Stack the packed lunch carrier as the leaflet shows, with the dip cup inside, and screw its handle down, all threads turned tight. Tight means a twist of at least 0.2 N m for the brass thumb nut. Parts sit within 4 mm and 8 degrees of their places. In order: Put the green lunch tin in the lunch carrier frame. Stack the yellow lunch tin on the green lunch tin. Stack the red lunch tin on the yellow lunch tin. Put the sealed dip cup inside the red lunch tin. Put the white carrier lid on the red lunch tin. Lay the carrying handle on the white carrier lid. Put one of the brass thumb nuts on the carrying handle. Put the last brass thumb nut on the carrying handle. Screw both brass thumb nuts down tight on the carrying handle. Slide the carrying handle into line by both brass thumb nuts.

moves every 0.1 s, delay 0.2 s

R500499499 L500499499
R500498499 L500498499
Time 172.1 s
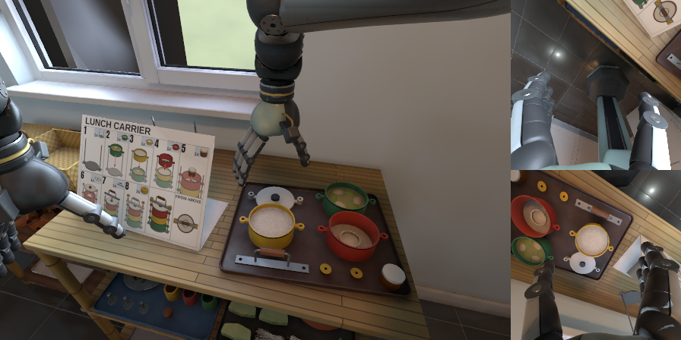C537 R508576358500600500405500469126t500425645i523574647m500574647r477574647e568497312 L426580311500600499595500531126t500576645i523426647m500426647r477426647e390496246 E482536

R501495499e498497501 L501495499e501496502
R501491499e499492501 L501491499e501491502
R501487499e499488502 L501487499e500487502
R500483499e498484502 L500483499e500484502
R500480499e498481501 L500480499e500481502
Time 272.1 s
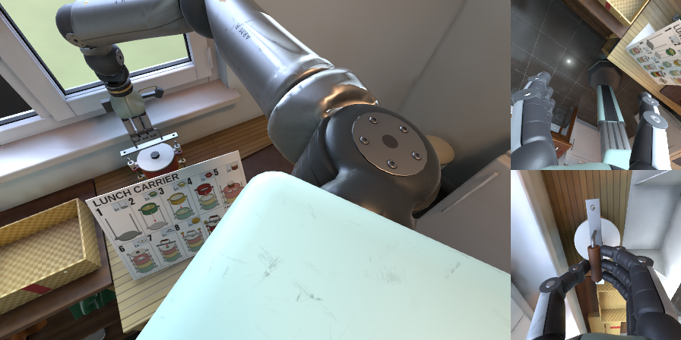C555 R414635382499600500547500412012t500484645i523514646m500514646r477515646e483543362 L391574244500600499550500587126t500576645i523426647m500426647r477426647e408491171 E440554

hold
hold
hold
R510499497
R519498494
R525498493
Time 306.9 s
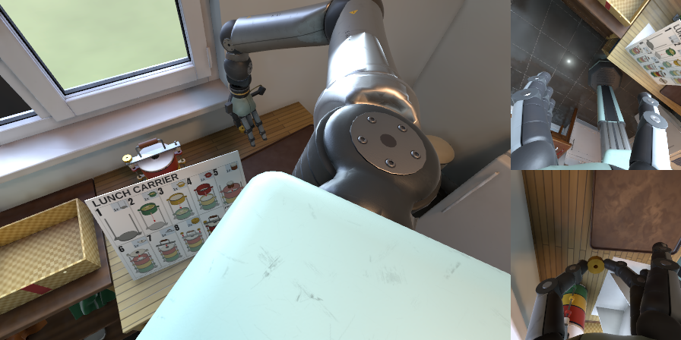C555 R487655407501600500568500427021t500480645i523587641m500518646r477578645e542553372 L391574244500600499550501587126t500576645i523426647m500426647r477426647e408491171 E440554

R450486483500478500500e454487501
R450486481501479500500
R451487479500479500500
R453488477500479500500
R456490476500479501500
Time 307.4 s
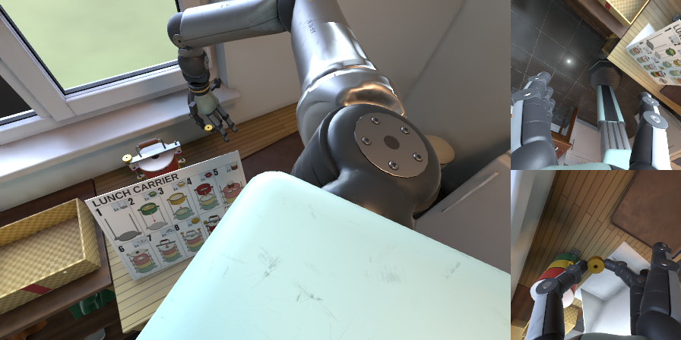C555 R456647399500600500594500465021t500480645i523587641m500518646r477578645e520547373 L391574244500600499550501587126t500576645i523426647m500426647r477426647e408491171 E440554

R460492476500481501500
R471496480500486500500
R483500487500492500500
R493502493500496501500
R499500497
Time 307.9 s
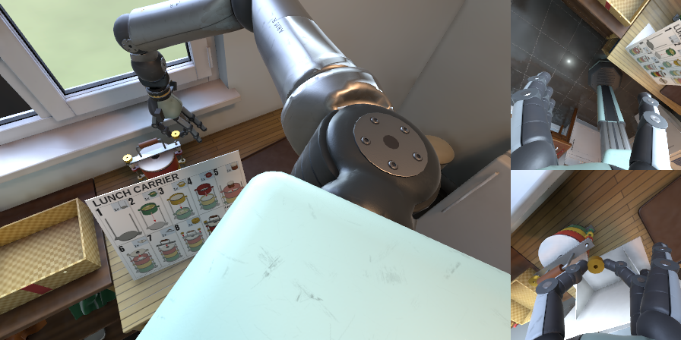C555 R435643388500600500600500498021t500480645i523587641m500518646r477578645e501545370 L391574244500600499550500587126t500576645i523426647m500426647r477426647e408491171 E440554

R501499499
hold
hold
hold
hold
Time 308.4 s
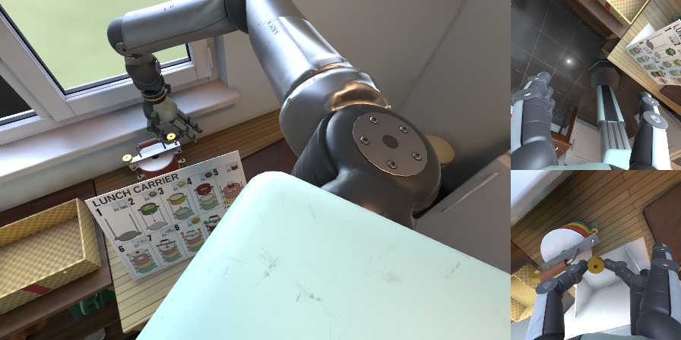C555 R432644386499600500600501503021t500480645i523587641m500518646r477578645e500545369 L391574244500600499550500587126t500576645i523426647m500426647r477426647e408491171 E440554

hold
hold
hold
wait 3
R500505507
R500511514
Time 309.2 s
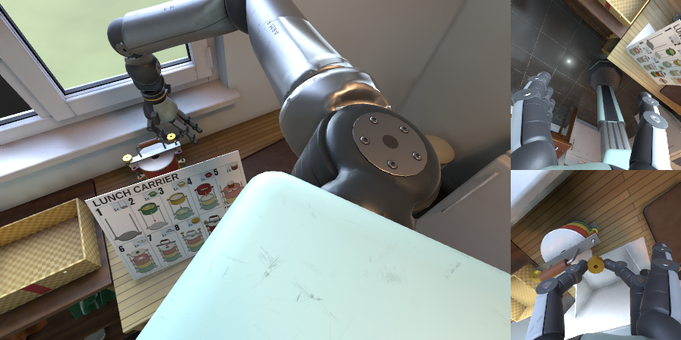C555 R432644386499600500600501503021t500480645i523587641m500518646r477578645e500545369 L391574244500600499550500587126t500576645i523426647m500426647r477426647e408491171 E440554

R499512512
R499510506
R501508502
R501504500501500500500
R501503498
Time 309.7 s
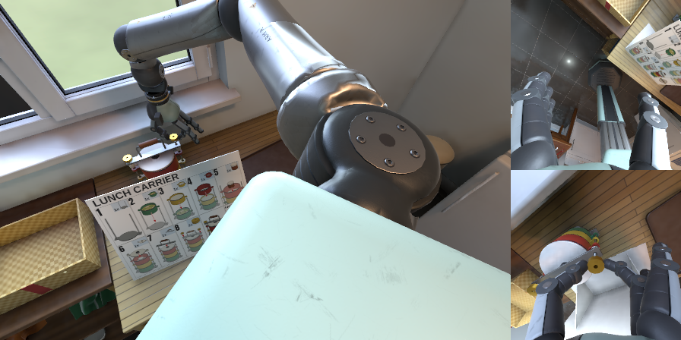C555 R431650391500600500600500503021t500480645i523587641m500518646r477578645e497548368 L391574244500600499550500587126t500576645i523426647m500426647r477426647e408491171 E440554

R501503498
R501503498
R501503499
R501502499
hold
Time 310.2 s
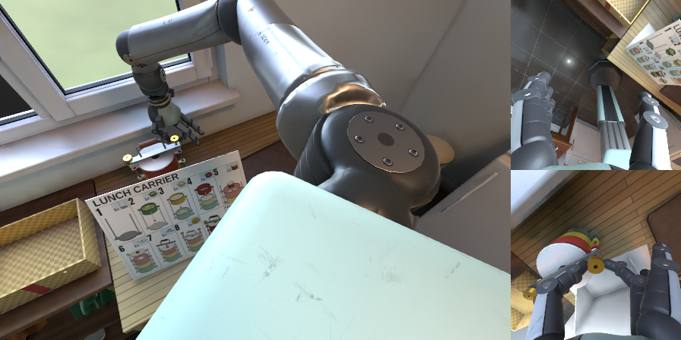C555 R431652391500600501600500503021t500480645i523587641m500518646r477578645e496550368 L391574244500600499550500587126t500576645i523426647m500426647r477426647e408491171 E440554

R501499499
hold
hold
R501502499500500499500
R501505499500504499500
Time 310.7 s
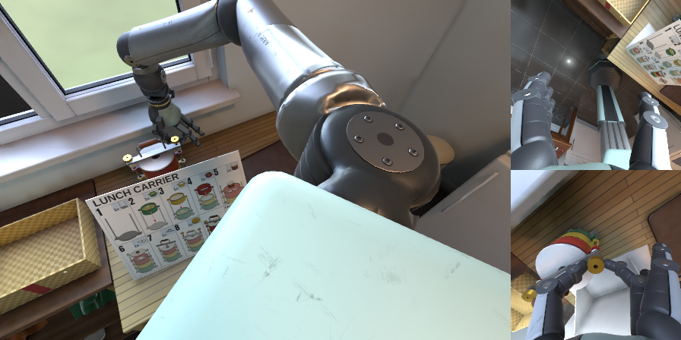C555 R431653391500600501600500503021t500480645i523587641m500518646r477578645e496550368 L391574244500600499550500587126t500576645i523426647m500426647r477426647e408491171 E440554

R502504499500523500500
R502501499500543500500
R503499498500551500500e499509501
R503499498501553500500
R503499498501553500500
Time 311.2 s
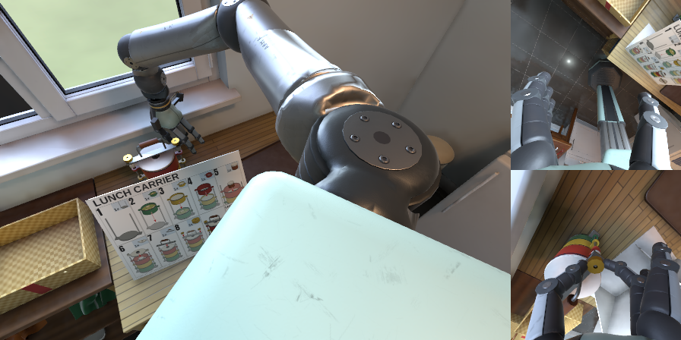C555 R431655391501600500592499460021t500479645i523587641m500518646r477578645e496553368 L391574244500600499550500587126t500576645i523426647m500426647r477426647e408491171 E440554

R504499498500554500500
R504498498500554500500e498503500
R503499498500555500500e497499499
R502499498500555500500e496500499
R503498497500551500500
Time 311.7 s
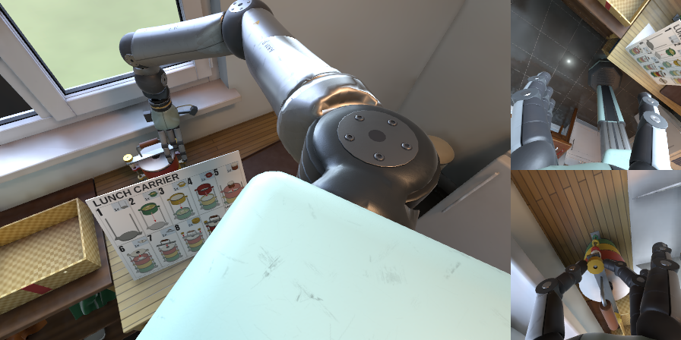C555 R432655391500600500515499401021t500479645i523587641m500518646r477578645e498557369 L391574244500600499550500587126t500576645i523426647m500426647r477426647e408491171 E440554

R503498498500530500500e499502499
R503499498500511500500
hold
hold
R502498498500498500500t500508498m500487496
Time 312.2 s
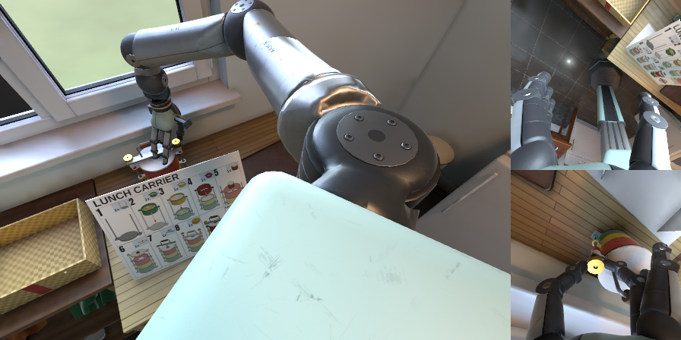C555 R432655390500600499457499410021t500479645i523587641m500518646r477578645e498557369 L391575244500600499550500587126t500576645i523426647m500426647r477426647e408491171 E440554

Rt500503499m500496499
Rt500499500m500501500
R502498498500498499500
R501493498501489500500t500499500
R500488498502477501500t500499500m500500499
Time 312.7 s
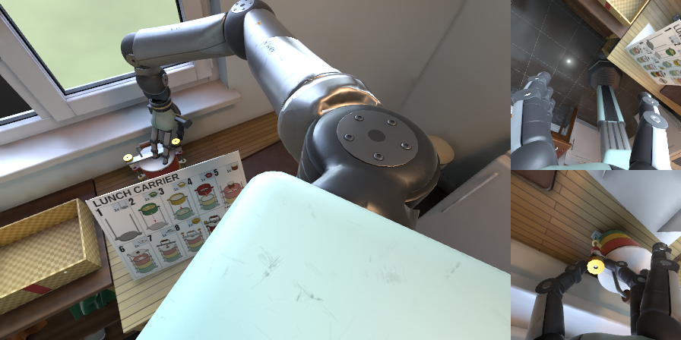C555 R432655390499600499458499409023t500479645i523587641m500519647r477578645e498557369 L391575244500600499550500587126t500576645i523426647m500426647r477426647e408491171 E440554

R500486499503464501500t500497500m500502500
R501488499503455502500t500496500i500505497m500505500r500508496e505485501
R500490498503451502500i500508494r500513493
R501492498503450502500i500511492r500514492
R501493499504451502500i500511492r500513492
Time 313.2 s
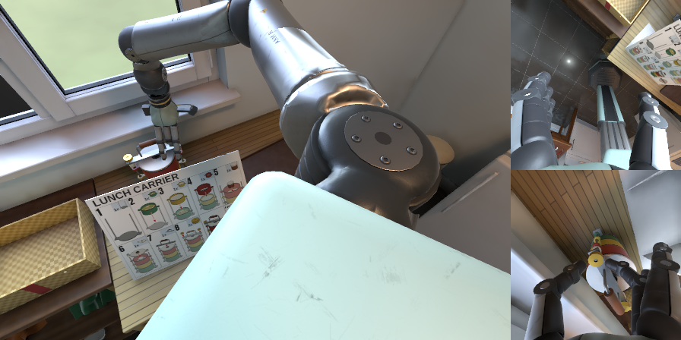C555 R432649391497600503516503401029t500475645i523589640m500523647r477582643e501551370 L391574244501600499550500587126t500576645i523426647m500426647r477426647e408490171 E440554

R501493499503454502500t500499500i500508493r500511493
R500494498503462501500r500509493
R500496499502473501500i500504496
R500497499501486501500i500504496r500503497
Ri500504496r500504496
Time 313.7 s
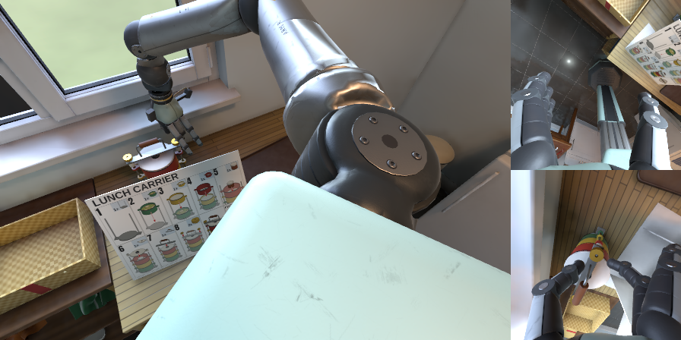C555 R432646390491600504583510445033t500474645i523598633m500525647r477599632e505547371 L391574244500600499550500587126t500576645i523426647m500426647r477426647e408491171 E440554

R501499498500499500500
Rr500503498
hold
Rr500503497
R500499498i500504496 B500500499
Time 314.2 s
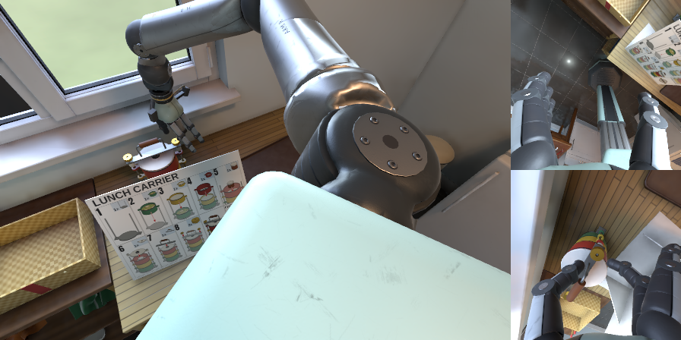C555 R432646390490599503587510453033t500474645i523598633m500525647r477600631e506546371 L391574244500600499550500587126t500576645i523426647m500426647r477426647e408491171 E440554

R498499498 B500500498
R496498497 B500501496
R494498495500499500500 B501501494
R493499494500498500500i500504496 B501501492
R490499494500498500500 B500501491
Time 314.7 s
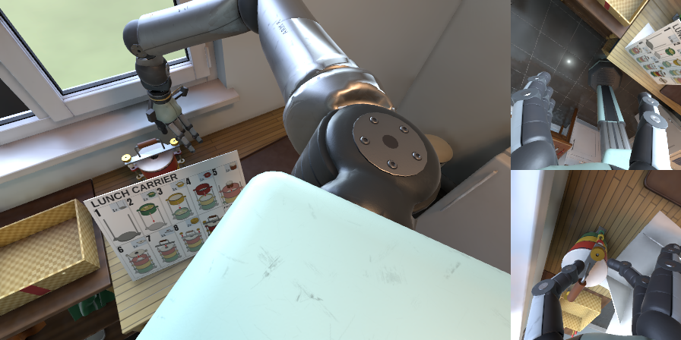C555 R430646390490599503587510452033t500474645i523597634m500525647r477603629e505546371 L391574244500600499550500587126t500576645i523426647m500426647r477426647e408491171 E440554

R489499493500498500500 B500501490
R488499492501497500500 B501501488
R487499491501497500500i500504497 B501501486
R485499491500497500500 B501502485
R483498489500497500500 B501502484
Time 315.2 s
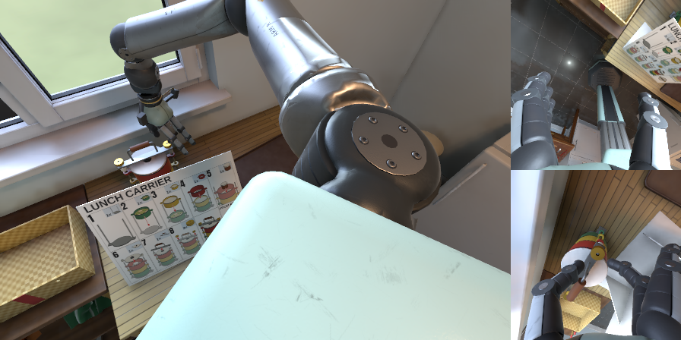C555 R424646387490599503590510457033t500474645i523597634m500525647r477603629e499546369 L391574244500600499550500587126t500576645i523426647m500426647r477426647e408491170 E440554

R483498488500496500500i500504496e480497492 B501502482
R482499487500496500500 B501502481
R481498487500496501500i500504497 B501502480
R480499486500496501500i500502498 B501502480
R480499486500496500500i500504497 B502502479
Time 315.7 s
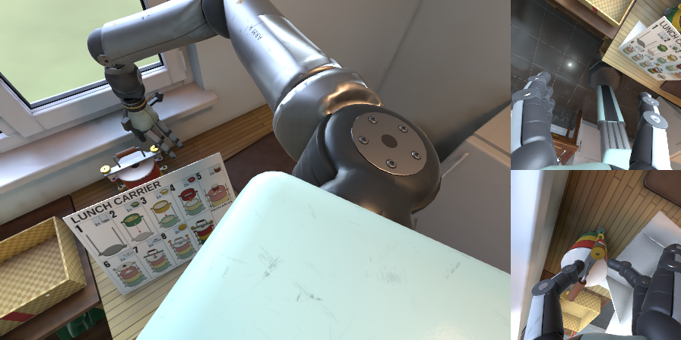C555 R414646381490599502592510463033t500474645i523599632m500525647r477603629e490545366 L391574244500600499550500587126t500576645i523426647m500426647r477426647e409491170 E440554

R479499484500495500500 B502502478
R478499483500495500500i500501499 B501503477
R479499482500495500500 B501503476
R479498481501495500500i500501499 B502503476
R479498481501495501500 B502502476
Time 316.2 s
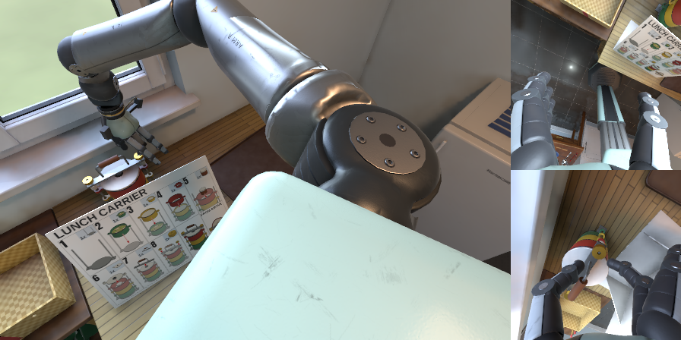C555 R403646373490600501595510471033t500474645i523601630m500525647r477603629e479546360 L391574244500600499550501587126t500576645i523426647m500426647r477426647e409490170 E440554

R479500481500495501500 B501502476
R480500481500495500500 B501503476
R481499481500495500500 B502503476
R481498480500495500500 B502502476
R481499480500496500500 B501502477
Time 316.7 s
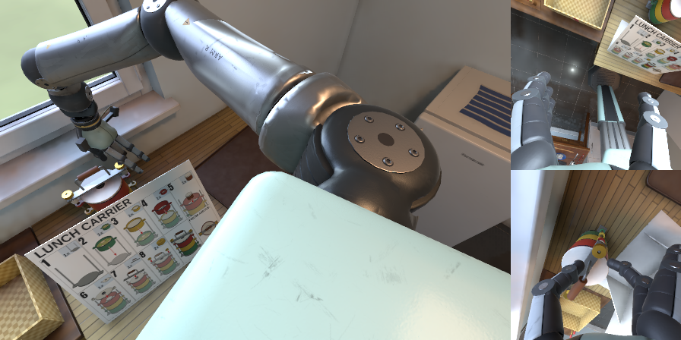C555 R391646362490599501598510481033t500474645i523601631m500525647r477603629e468547352 L391574244500600499550501587126t500576645i523426647m500426647r477426647e409490170 E440554

R482499480500496500500 B501503477
R484499480500495501500 B502503477
R484499480500495501500 B502502478
R485499481500496500500 B501502479
R486499482500496500500 B501502480
